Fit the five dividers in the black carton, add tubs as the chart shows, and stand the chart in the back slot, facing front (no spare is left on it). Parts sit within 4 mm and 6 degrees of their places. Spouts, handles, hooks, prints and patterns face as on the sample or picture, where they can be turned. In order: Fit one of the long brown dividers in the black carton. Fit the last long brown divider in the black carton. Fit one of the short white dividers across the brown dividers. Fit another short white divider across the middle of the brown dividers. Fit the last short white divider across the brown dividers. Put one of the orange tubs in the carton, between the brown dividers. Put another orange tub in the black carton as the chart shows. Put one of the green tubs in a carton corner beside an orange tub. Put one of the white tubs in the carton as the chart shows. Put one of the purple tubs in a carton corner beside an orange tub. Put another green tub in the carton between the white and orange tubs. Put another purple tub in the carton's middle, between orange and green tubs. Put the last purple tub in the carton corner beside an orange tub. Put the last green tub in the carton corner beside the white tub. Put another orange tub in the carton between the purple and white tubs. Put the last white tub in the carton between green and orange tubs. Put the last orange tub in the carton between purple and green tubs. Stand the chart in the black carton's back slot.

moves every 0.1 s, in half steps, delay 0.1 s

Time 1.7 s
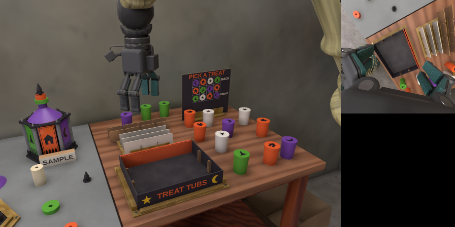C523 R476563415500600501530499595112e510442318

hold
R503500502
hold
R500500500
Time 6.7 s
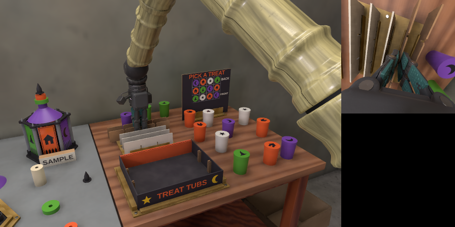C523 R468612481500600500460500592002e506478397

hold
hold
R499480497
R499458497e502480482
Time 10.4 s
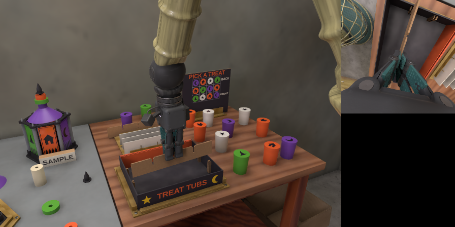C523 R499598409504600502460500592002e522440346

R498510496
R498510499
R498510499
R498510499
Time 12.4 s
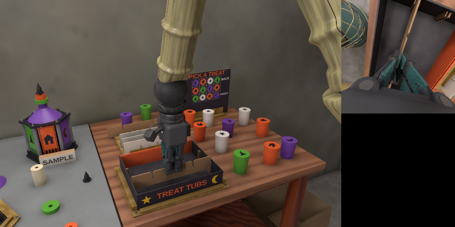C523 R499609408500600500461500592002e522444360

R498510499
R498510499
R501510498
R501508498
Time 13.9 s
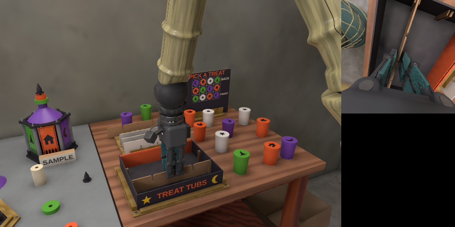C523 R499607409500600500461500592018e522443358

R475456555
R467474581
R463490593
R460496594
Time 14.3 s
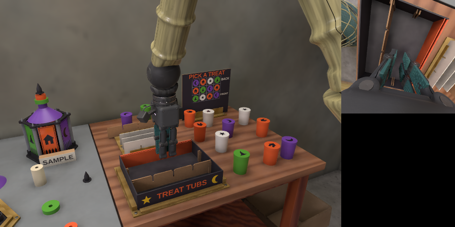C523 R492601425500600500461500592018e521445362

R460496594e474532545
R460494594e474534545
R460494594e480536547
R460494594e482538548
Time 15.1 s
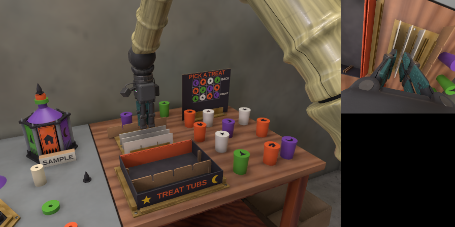C523 R474598467501600500461501592018e511463383

R463494591e485550550
R465494583e487548547
R470496569e489544541
R478496550e493534529
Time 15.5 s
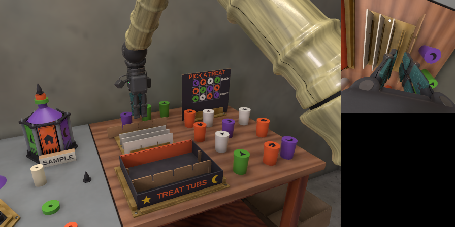C523 R467597486501600500461501592018e508474394

R486496531e495522518
R493496514e499510509
Re501502503
hold
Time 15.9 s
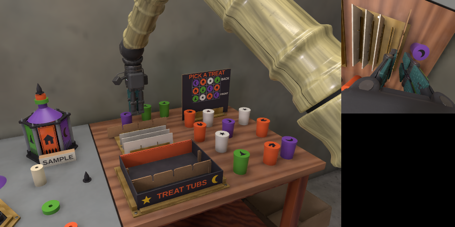C523 R465597490500600500461500592018e507477397

hold
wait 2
R502496497
hold
hold
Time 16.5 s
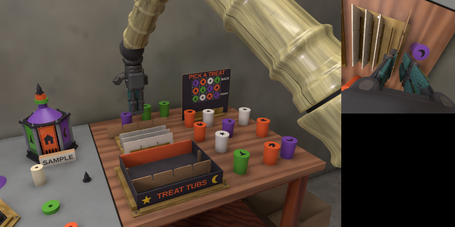C523 R465597490500600500461500592018e508476396

hold
R499518497
R499534497
R501544496
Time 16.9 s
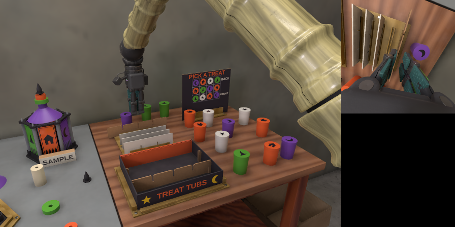C523 R465600490500600500461500592018e507478397

R501542496499498502500e490520510
R501536496e490518510
R499532497e493516510
R500528500e496514509
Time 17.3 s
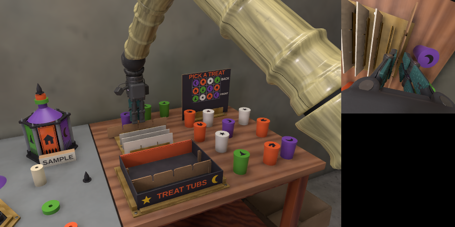C523 R465609489500600500460500592018e505482400

R501522498e497512508
R501510498e498506503
R501502498e500502500
hold
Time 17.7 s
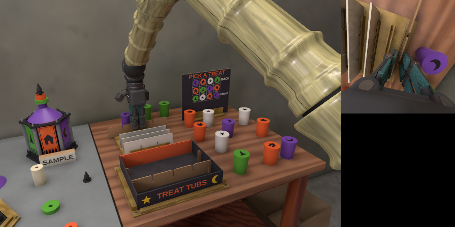C523 R465613489500600500460500592018e504484401

R501498498500500500482
hold
hold
hold
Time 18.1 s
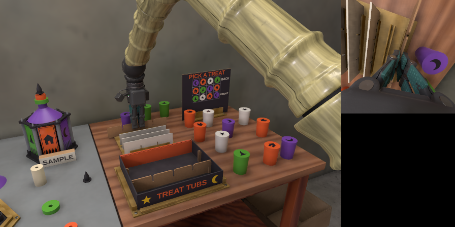C523 R465613489500600500460500592003e505484401

hold
hold
R499478497
R499456497
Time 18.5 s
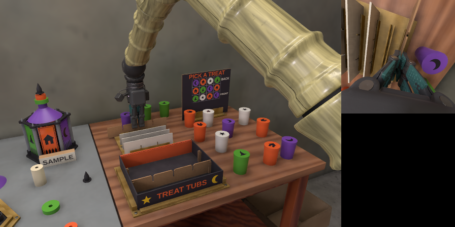C523 R465613490500600500460500592002e505483400

R501430498
R504420491
R516438458501500498500
R531466422
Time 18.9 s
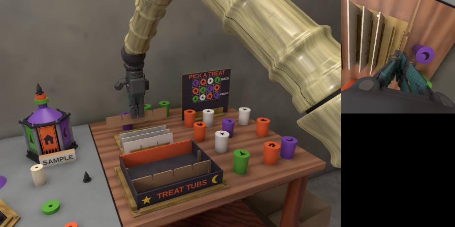C523 R466598488499600500460500592002e509473394

R537484402e509436434
R541492397499500497500e506442431
R541498397
R544500397501500496500
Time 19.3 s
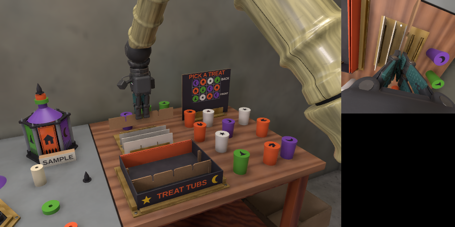C523 R474595467500600501460499592002e512459379

R544500397
R542498396499500497500
R542498396e513460434
R541500400499500497500e512464433
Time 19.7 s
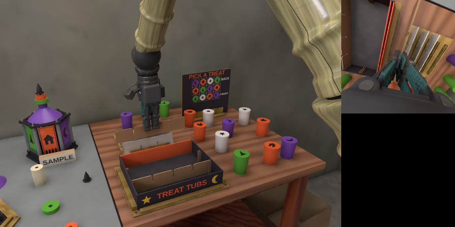C523 R484595444502600502460499592002e516449365

R537500407e513470441
R532500418499500497500e512474450
R523506445e506486473
R512514472e500498493
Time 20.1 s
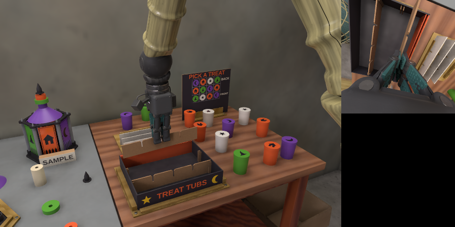C523 R492595425503600503460499592002e519443354

R505512489
hold
hold
hold
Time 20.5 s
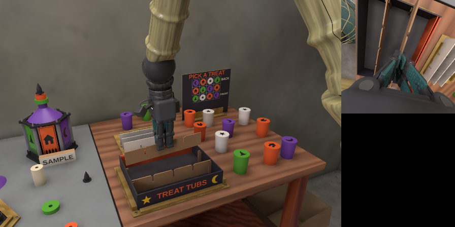C523 R493597423503600502460500592002e519444354

R500504500
R500510500
R500512500
R498510499
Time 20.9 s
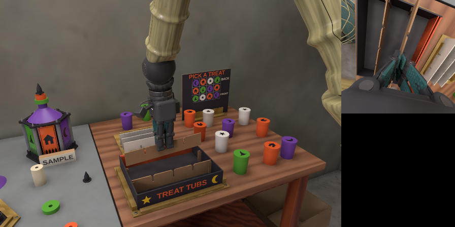C523 R493599423503600502460499592002e518444356

R498510499
R498510499
R498510499
R498510499
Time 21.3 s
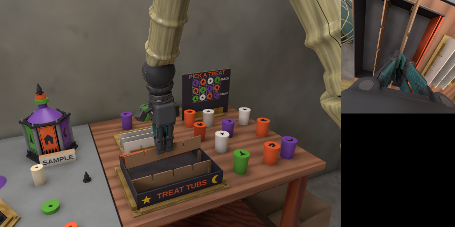C523 R493601423503600502460500592002e517445357

R501510498499500502500
R503510499
R504510501498500503500
R503510499497500505500
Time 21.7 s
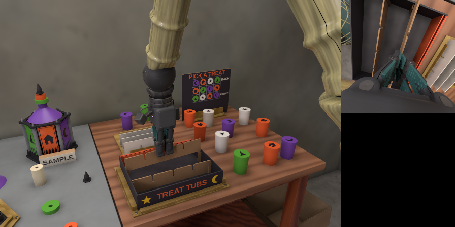C523 R493604423502600501460500592002e518446361

R503510499
R500508500
R498508499
R500510500
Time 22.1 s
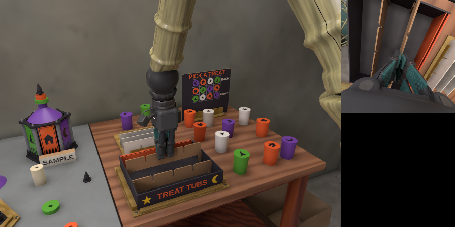C523 R493606423500600500460500592002e519447364

R501510498
R501510498
R500508500
R498508499
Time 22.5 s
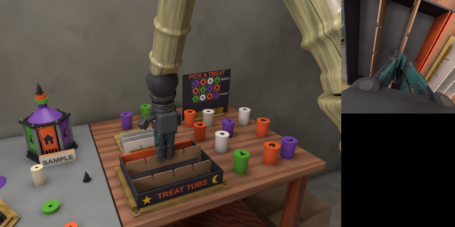C523 R493608423501600500460500592002e519448366

R498510499
R501510498
R501508498
R500508500
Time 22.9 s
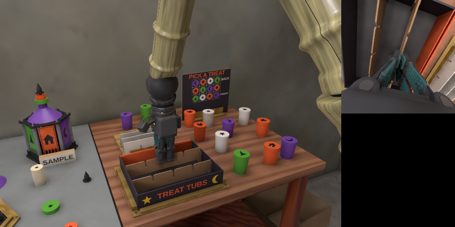C523 R493610423500600500460500592002e518449367

R500510500
R500510500
R501506498
hold
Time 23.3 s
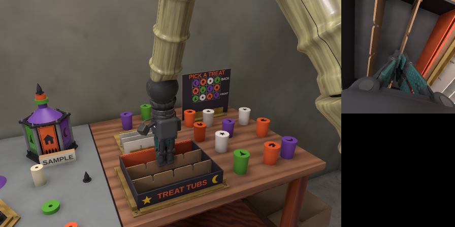C523 R493612423500600500460500592002e518450369

hold
R498502499500500500512
R500500500
R500498500
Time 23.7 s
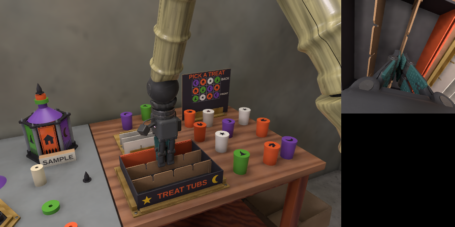C523 R493613423500600500460500592018e518450369

hold
R501494498
R501478498
R498460503e507482468
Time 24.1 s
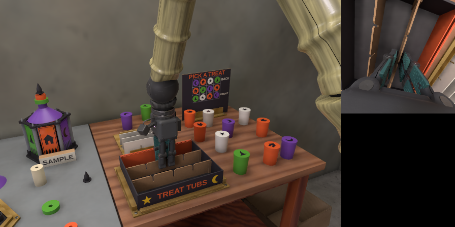C523 R493611423500600500460500592018e519449368

R491448520
R481448543
R471464567
R465482583
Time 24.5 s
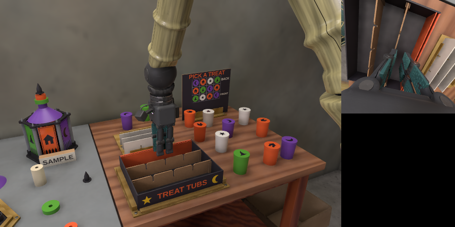C523 R490601429500600500460500592018e520447365

R464490589
R466488586e480530540
R471488575e482528534
R473490561e487524530
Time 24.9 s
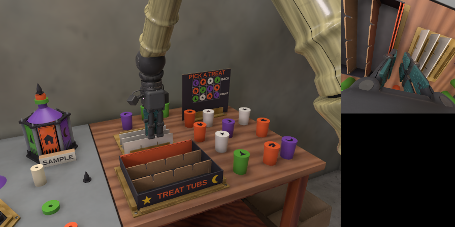C523 R483598449500600499461501592018e516454374

R481494543e491518523
R488496528e495510514
R494498513e498506506
Re502502501
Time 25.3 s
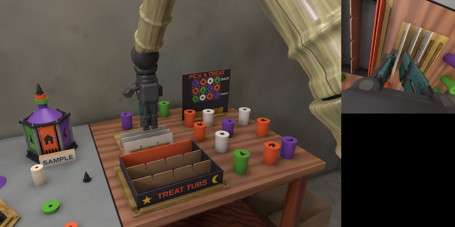C523 R479597457500600500461500592018e514457377

hold
hold
R499516497
R499534497
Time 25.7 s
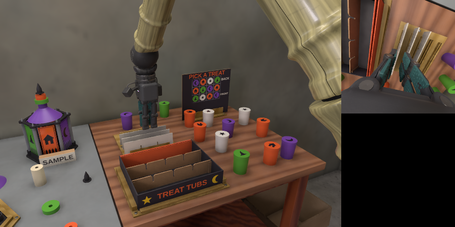C523 R479597457500600500461500592018e514457378

R498544499
R498542499e485520519
R499538497e486520517
R498532499e492518516
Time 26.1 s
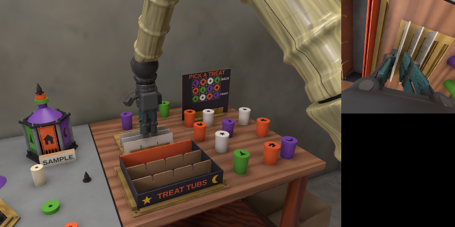C523 R478607457500600500460500592018e511462382

R501528498e493516514
R500522500e495512511
R498510499e498506506
R499502497e501500503
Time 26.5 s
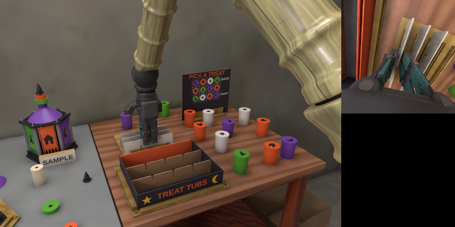C523 R478613457500600500460500592018e510464385

Re500498500
R501498498500500500482
hold
hold
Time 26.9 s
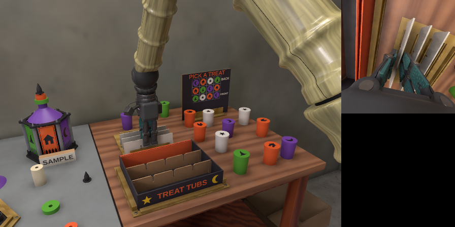C523 R478613457500600500460500592006e510464385

hold
hold
hold
R499478502
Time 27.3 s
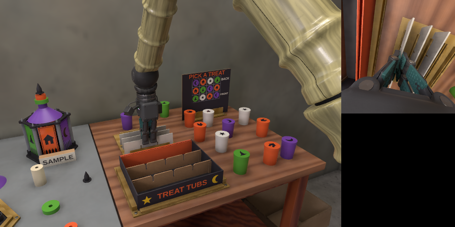C523 R478613457500600500461501592002e510464385

R499456502
R500432500e515468467
R501422496500502500500e514464459
R500440486500514500500
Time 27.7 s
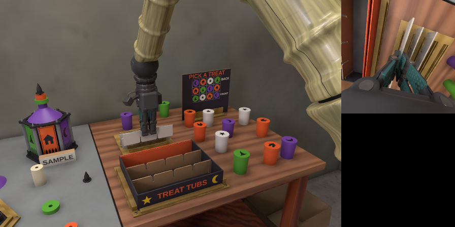C523 R478600457500600500461500592002e513458378

R501468474500526500500
R500488464498532499500
R503496461498536499500
R504500459498538499500
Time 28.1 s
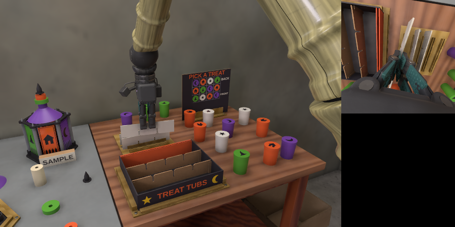C523 R479595450500600500484500599002e510454369

R504500459498536499500e470498455
R503500461498536499500e469500453
R501500460499538497500e473498455
R503498461499538497500e475498454
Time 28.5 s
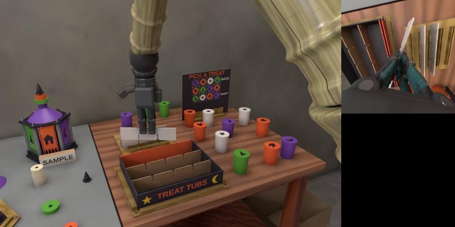C523 R479596441500600499513501599002e504454359

R504498459498536499500e475500454
R504500459500536500500
R503500461501538498500
R503500461498538499500
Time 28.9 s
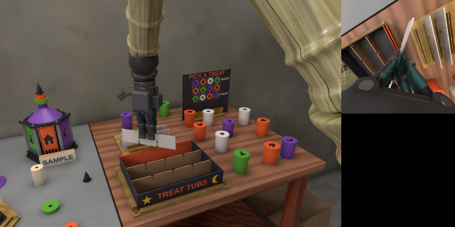C523 R480596432501600499540501591002e499454348

R503500461498536499500
R503500461498536499500
R503498461499538497500e474510449
R504498459499538497500e472512445
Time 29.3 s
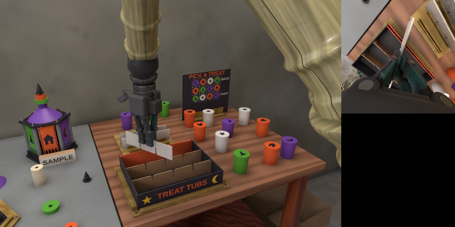C523 R481596424501600498565501576002e495455338

R502500458498538499500e477510448
R504500459498536499500e479510452
R503500463499536497500
R503500463499534497500
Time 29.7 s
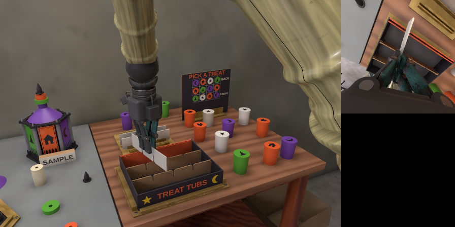C523 R481596415501600497584500555002e490458327

R501502467501530498500
R503506478500522500500
R502512489500512500500
R501510496
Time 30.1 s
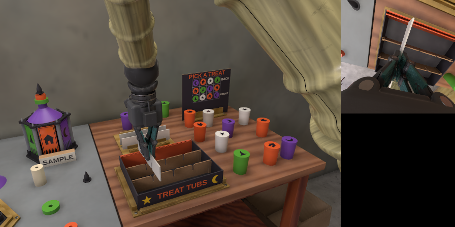C523 R482597410501600498592500539002e487459322

hold
hold
R500498500
hold
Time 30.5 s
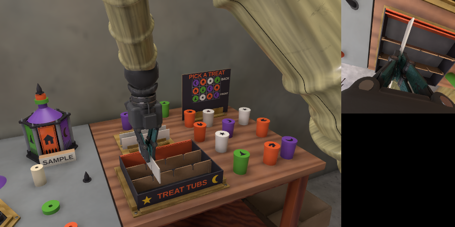C523 R482597409501600498592500539002e487459321

hold
R500500500
hold
hold
R500504500
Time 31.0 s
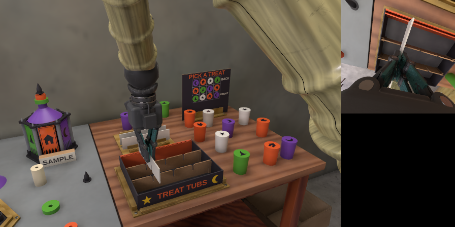C523 R482598410501600498592500539002e487460322

R502510501
R502512501
R500510500
R500508500
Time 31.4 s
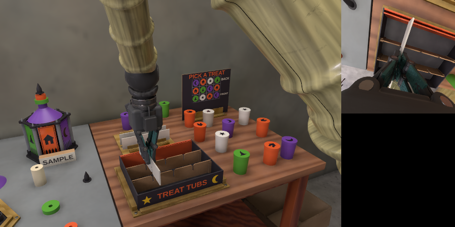C523 R482600410501600497592500539002e487460323

R500508500
R500508500
R500508500
R501508498502500501500e494504498
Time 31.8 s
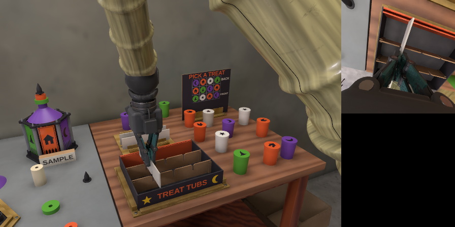C523 R482602410502600498592500539002e486461325

R502510497506500502500
R501512496506500502500
R499516497
R500520500
